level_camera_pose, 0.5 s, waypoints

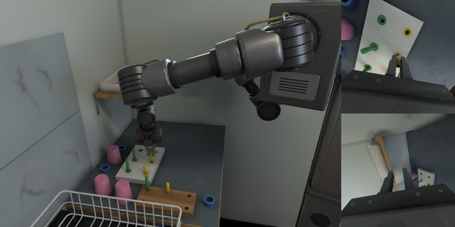R 89 359 1165, -84 50 20, 49 87 -11, 25. L -107 619 886, 1 99 15, 100 0 -5, 11. Base. Camera 1531, -1 44 90, 100 3 0
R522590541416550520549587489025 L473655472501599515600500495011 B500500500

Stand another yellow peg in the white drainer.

L473656471501599516600500495000
